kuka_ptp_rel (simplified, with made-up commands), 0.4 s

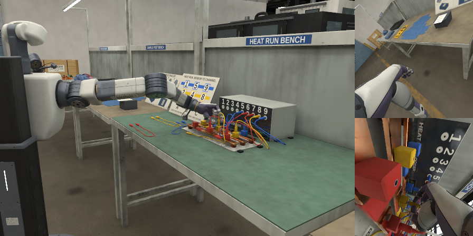R joints 49 102 -73 80 30 -78 39, 214 -873 896, -75 -47 -47, 51 -86 4, 0, tips 17 37 105, 18 57 108, 7 45 63, -10 43 56, -22 41 51. L joints 88 36 -65 105 60 -97 60, 581 130 1003, 0 0 -100, -100 0 0, 96, tips 15 12 123, 21 -106 124, 4 -106 125, -13 -107 122, -28 -104 102. Torso joints 569. Base. Camera -1149 -610 1252, 97 -3 -23, -3 -100 0

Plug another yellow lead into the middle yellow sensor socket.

R: PTP_REL {A1 -0.76, A2 2.72, A3 -1.87, A4 3.46, A5 -1.22, A6 5.18, A7 1.00}
R: SET_thumb({thumb_x 0.3, thumb_y 1.2, thumb_z -0.7})
R: SET_index({index_x 0.0, index_y -0.9, index_z -1.0})
L: PTP_REL {A1 -0.01, A2 0.10, A3 0.04, A4 0.05, A5 0.04, A6 0.02, A7 -0.03}
